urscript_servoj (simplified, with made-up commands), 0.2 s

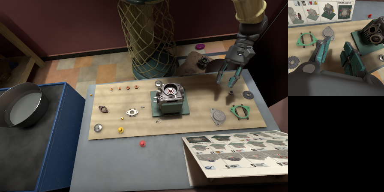R joints 119 23 22 101 -100 -69 -33, 781 -379 133, 17 -69 -71, -97 -25 1, 40. Torso joints 743. Camera 785 -843 670, -39 29 -87, 74 67 -10
servoj([2.0731, 0.3994, 0.3923, 1.7624, -1.7485, -1.2090, -0.5742])
rq_move(163)
set_torso([0.743])

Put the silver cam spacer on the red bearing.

servoj([1.9800, 0.3377, 0.4299, 1.6456, -1.7293, -1.2007, -0.5842])
